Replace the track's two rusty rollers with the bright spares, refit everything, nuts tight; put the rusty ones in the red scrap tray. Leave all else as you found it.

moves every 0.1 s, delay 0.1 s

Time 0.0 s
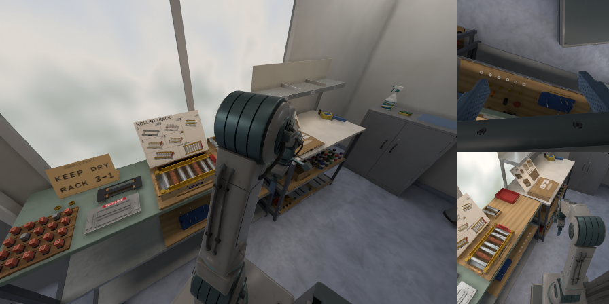C536 R554628368500600500441500419110e509525306 E446537

hold
B500500498
B500500493
B500500484
B500500474
B500500466
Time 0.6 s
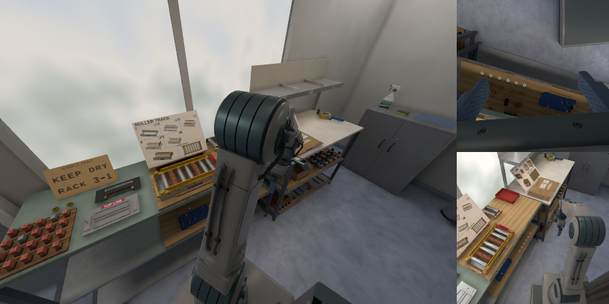C536 R554628368500600500441500419110e509525306 E446537

R501500500 B500500459
B500500452
B500500445
R500500499 B500500439
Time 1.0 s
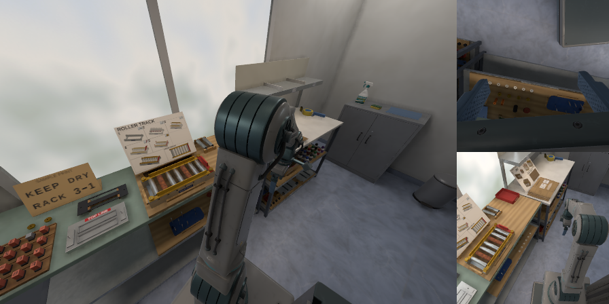C536 R554628368500600500441500419110e510525306 E446537

B500500433
B500500427
B500500422
B500500418
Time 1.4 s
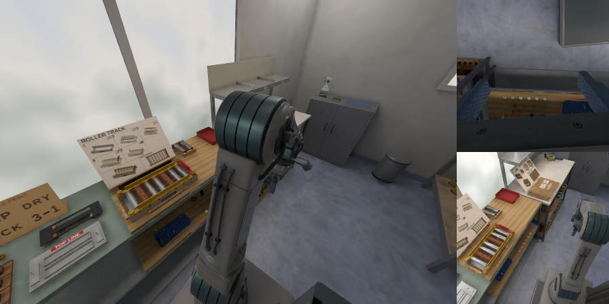C536 R554628368500600500441500419110e510525306 E446537

R501500500 B500500414
B500500411
B500500409
B500500408
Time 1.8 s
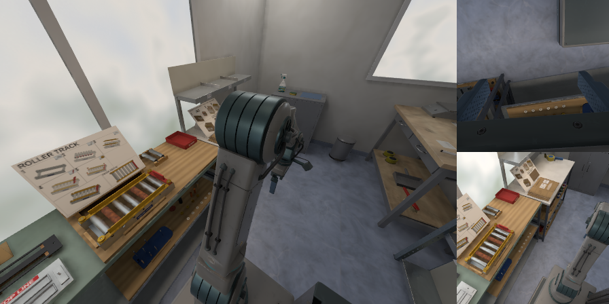C536 R554628368500600500441500419110e510525306 E446537

B500500408
B500500408
B500500409
B500500411
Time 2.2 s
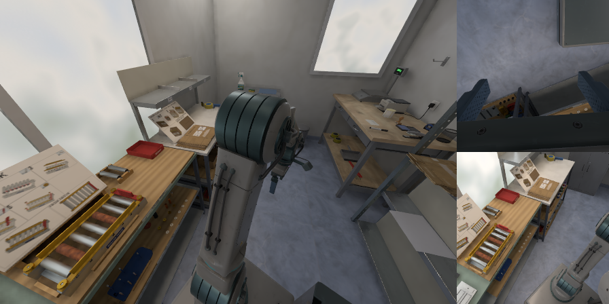C536 R554628368500600500441500419110e510525306 E446537

B500500414
B500500417
B500500421
B500500426
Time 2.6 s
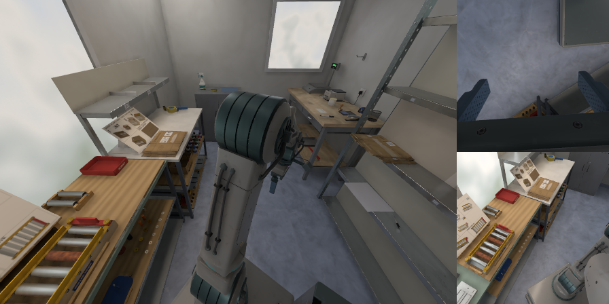C536 R554628368500600500441500419110e509525306 E446537

B500500432
R499500500 B500500438
B500500445
B500500452
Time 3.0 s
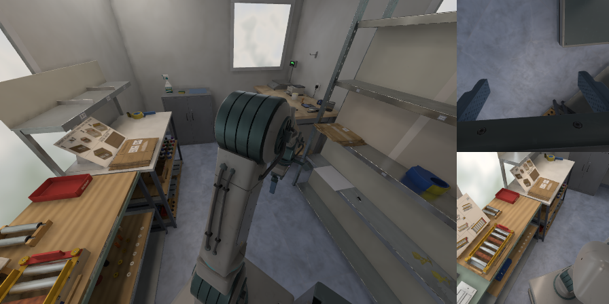C536 R554628368500600500441500419110e510525306 E446537

B500500460
B500500467
B500500475
R499500500 B500500483
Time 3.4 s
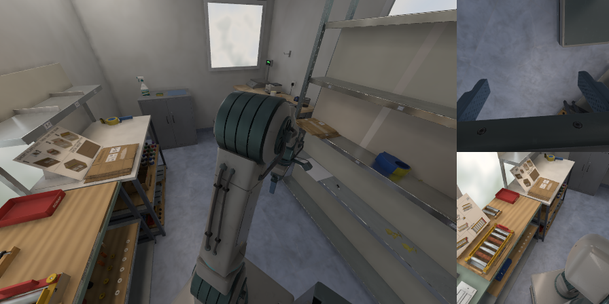C536 R554628368500600500441500419110e509525306 E446537

R499500501 B500500492
B504500496
B514500494
B529500488
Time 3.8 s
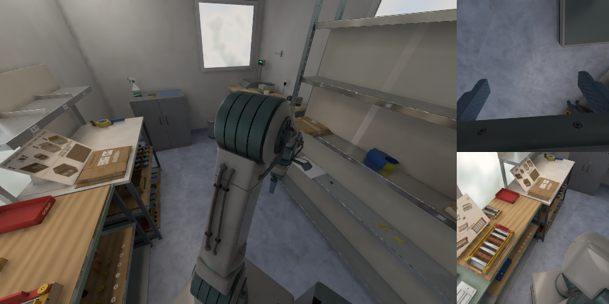C536 R553628368500600500441500419110e508525307 E446537

B542499481
B553499476
B561498472
B566498471
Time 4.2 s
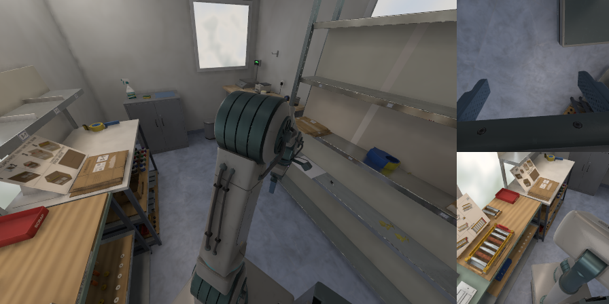C536 R554628368500600500441500419110e509525307 E446537

R499500500 B568498468
B567498470
B562498472
B555499476
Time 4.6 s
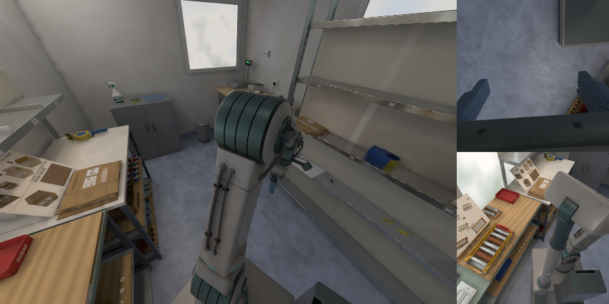C536 R554628368500600500441500419110e507525308 E446537

B544499481
B532500486
B517500491
B506500501
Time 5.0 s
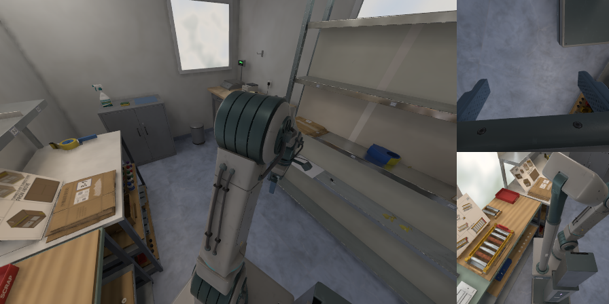C536 R554628368500600500441500419110e509525306 E446537

B502500511
B503500523
R498500502 B506500537
B509500549
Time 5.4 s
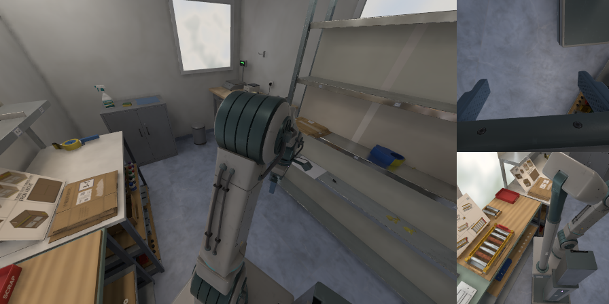C536 R554628368500600500441500419110e508525307 E446537

B511500559
R499499500 B512501567
B513501574
R499500500 B514501581
